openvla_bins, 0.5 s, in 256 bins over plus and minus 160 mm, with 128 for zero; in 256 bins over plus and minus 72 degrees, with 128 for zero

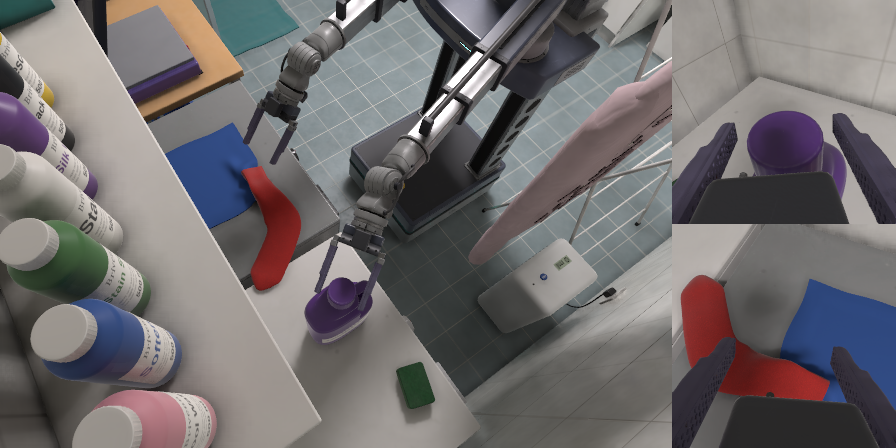R -187 -185 1065, -48 78 39, -77 -59 24, 80. L 9 141 845, -36 93 -2, -93 -36 13, 80. Camera 1963, 2 -39 -92

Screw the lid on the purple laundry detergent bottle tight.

128 130 133 128 128 128 255 128 130 133 128 128 128 255
